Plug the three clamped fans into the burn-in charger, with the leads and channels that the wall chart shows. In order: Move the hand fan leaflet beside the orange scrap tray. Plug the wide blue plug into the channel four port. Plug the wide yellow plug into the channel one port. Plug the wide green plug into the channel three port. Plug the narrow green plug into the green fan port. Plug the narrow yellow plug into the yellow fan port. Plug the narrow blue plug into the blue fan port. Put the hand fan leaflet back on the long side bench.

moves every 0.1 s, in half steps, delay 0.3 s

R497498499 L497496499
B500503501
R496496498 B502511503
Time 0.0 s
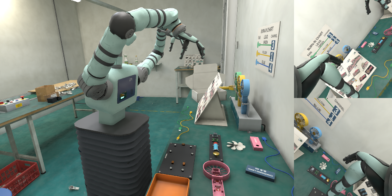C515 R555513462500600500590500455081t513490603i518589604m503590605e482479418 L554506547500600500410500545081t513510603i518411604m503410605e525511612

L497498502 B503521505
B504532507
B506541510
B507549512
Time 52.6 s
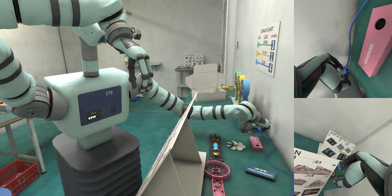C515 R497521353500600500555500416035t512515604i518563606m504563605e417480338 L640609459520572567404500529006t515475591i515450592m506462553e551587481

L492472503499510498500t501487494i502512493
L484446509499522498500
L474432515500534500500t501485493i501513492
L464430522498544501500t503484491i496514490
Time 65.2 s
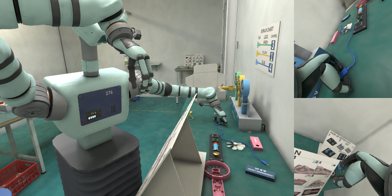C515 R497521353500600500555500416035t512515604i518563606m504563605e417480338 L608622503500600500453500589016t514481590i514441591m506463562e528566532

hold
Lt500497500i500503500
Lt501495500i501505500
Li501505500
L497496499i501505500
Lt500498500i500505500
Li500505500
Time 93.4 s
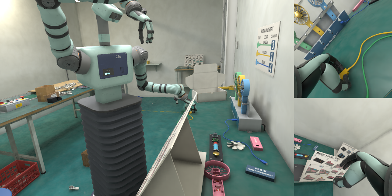C515 R503493431499600500554500416035t512515604i518563606m504563605e420449424 L578622560500600500407500537007t515476590i515450592m506463562e491570603

Li501506497
Lm500500497
hold
L498496501506500498500t501496498i501505497m500500498
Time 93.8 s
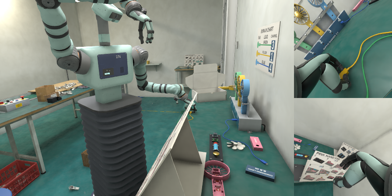C515 R503493431499600500554500416035t512515604i518563606m504563605e420449424 L578622560500600500407500537005t515475590i515450592m506463558e491570603

L497496499517500493500i501504498m500500498
L496496498530500487500t501497499m500499498
L496496498540500484500t500498499m500499499
L496498498546500483500m500500501
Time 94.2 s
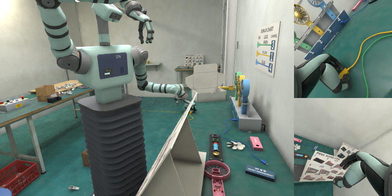C515 R503493431499600500554500416035t512515604i518563606m504563605e420449424 L578622560501600502407500537005t515475590i515450592m506463555e491570603

L497496499547500480500i500503499
L497498499547500480500
L496498498548500482500m500500502
L496498498542500483500
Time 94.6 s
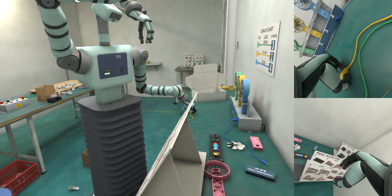C515 R503493431499600500554500416035t512515604i518563606m504563605e420449424 L578621561511595529407500538006t515475590i515450592m506462554e489575595

L499498498531500486500
L497498499519500492500e505502497
L497498499508500497500
Lt500499500
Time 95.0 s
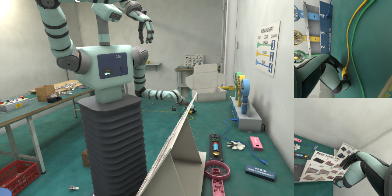C515 R503493430499600500554500416035t512515604i518563606m504563605e420449424 L578621562524578558407500538006t515475590i515450592m506463556e486580587

hold
hold
Lt500494497i501507496m500500501
Lt501487494i503513492
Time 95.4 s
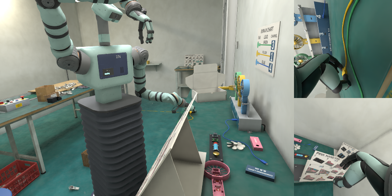C515 R503493430499600500554500416035t512515604i518563606m504563605e420449424 L578621562526572564407500538006t515475590i515450592m506463556e487580587

Lt502481490i504518488m500500499
L498494501m500500498
L498484501t502480489i504519487
L498470501m500500498
L498456501m500500498
L498448501
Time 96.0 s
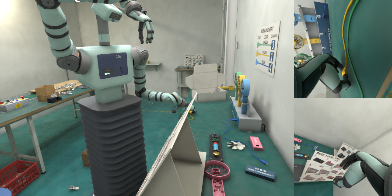C515 R503493430499600500554500416035t512515604i518563606m504563605e420449424 L578620562526572564407500538005t515475590i515450592m506463556e487580587

L498456501
L498468501
L498482501
hold
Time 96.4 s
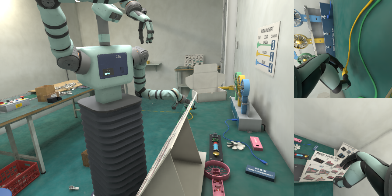C515 R503493430499600500554500416035t512515604i518563606m504563605e420449424 L578611562526572564407500538005t515474591i516451592m506463553e486580587

hold
L498496501
hold
B500504500
B501516500
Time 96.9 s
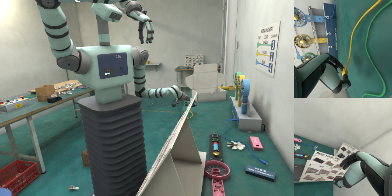C515 R503493430499600500554500416035t512515604i518563606m504563605e420449424 L578608562526572564407500538005t515474591i516450592m506463553e486580586

B502531500
B503543500
B503550500
B503550500
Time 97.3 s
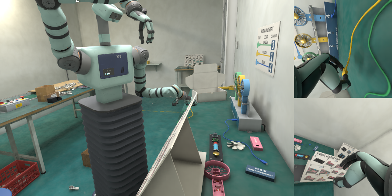C515 R506493433500600501554500416035t512515604i518563606m504563605e425449428 L582607565527571565407501538005t515474591i516450592m506463553e492580591

B503543500
B502530500
B501514500
hold
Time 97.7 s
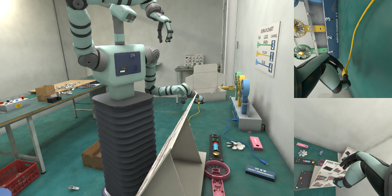C515 R525493448499600499554500416035t512515604i518563606m504563605e439449438 L600609578526572564407500538005t515474591i516450592m506463553e505580601

hold
hold
hold
L507504507
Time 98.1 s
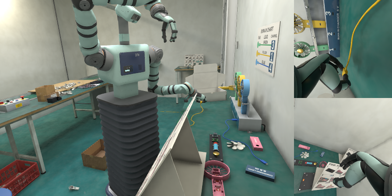C515 R526493448500600500554500416035t512515604i518563606m504563605e443449442 L602608580527572565407500538005t515474591i516450592m506463553e511580605

hold
hold
hold
L508490494498514501500
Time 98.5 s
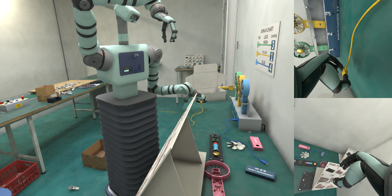C515 R528493450499600500554500416035t512515604i518563606m504563605e445449443 L603609581526572564407500538005t515474591i516450592m506463553e511580605

L525490495497532502500
L540488494495544503500
L549486493493554505500
L550484492493558505500
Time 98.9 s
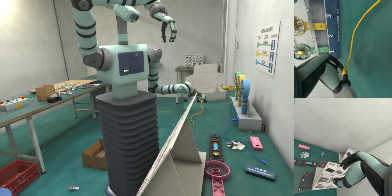C515 R527493449500600500554500416035t512515604i518563606m504563605e444449443 L605608580531573562410500544005t515474591i516450592m506463553e512579607

L549482490493558505500e586404589
L550482488493560505500
L550482488495560506500t504480488i504518487m500499499
L549482490496560508500
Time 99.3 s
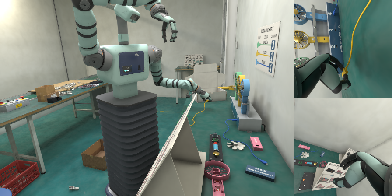C515 R528493450499600500554500416035t512515604i518563606m504563605e444449443 L616606577549576543435499576005t514474591i516451592m506463553e525568624

L548484489496560508500
L544484489496552508500
L541484489497544507500
Re499500498 L542480493499542503500e599390415
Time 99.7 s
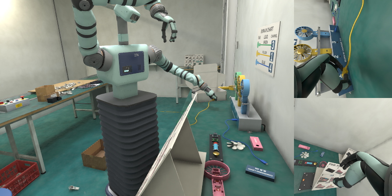C515 R528493450499600500554500416035t512515604i518563606m504563605e444449443 L629603573559580513479500598005t517474591i515451592m506462552e555532636

L547474502499546503500e568440426
L542478501500550507500e546488444
Re504502502 L532486500503542508500e528518464
L520492498505530507500
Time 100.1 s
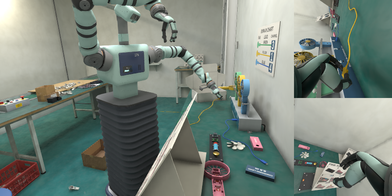C515 R528493449499600500554500416035t512515604i518563606m504563605e444449443 L639600570558581491513501599005t518474591i515451591m506462552e576509621

L509492499502516503500
L499496498
hold
hold
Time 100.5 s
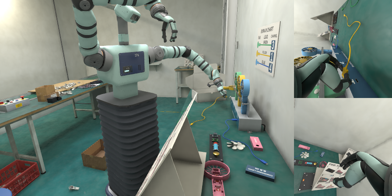C515 R528493450499600500554500416035t512515604i518563606m504563605e444449443 L645598570551584480536501593005t518474591i515451591m506462552e580512615

Lt499480488i504517489
hold
hold
hold
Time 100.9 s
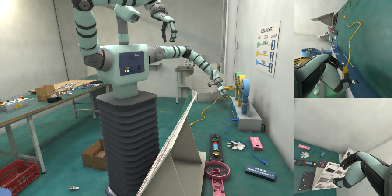C515 R528493449499600500554500416035t512515604i518563606m504563605e444449443 L645598569551584480536501593005t518474591i515451591m506462552e580513615

hold
hold
hold
L500508500503500501500
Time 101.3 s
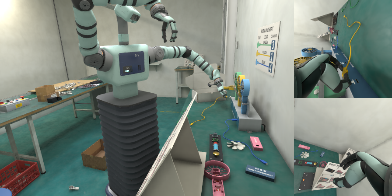C515 R528493449499600500554500416035t512515604i518563606m504563605e444449443 L645598569551584480536501593005t517474591i515451592m506462552e580513615

L501520502
L503530501502500503500
L504538502504500502500
L506540501504500502500
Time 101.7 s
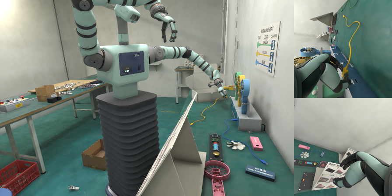C515 R528493449499600500554500416035t512515604i518563606m504563605e444449443 L645601569550584481536500593005t517474591i515451592m506462552e581515614

L507538500504500502500
L511526498i504518487
L509514496
L503504498
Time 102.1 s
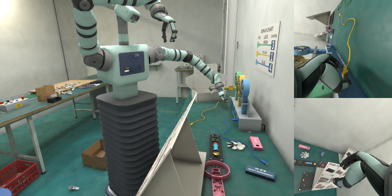C515 R528493449499600500554500416035t512515604i518563606m504563605e444449443 L647610570548586483536498593005t517474591i515451592m506462552e582524610

L500498500500498500500
L498496501
hold
hold
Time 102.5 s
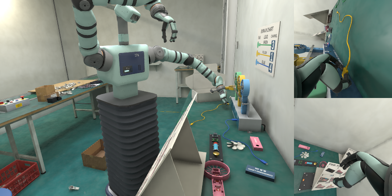C515 R528493449499600500554500416035t512515604i518563606m504563605e444449443 L649613569548586483536498593005t517474591i515451592m506462552e583527607

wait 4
L498494497
L500494493
L500496493
L501496494t499480487
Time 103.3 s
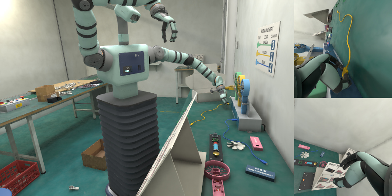C515 R528493449499600500554500416035t512515604i518563606m504563605e444449443 L649613569548586483536498593005t517474591i515451592m506462552e583527607

hold
L499496498
L501496497
L503496498
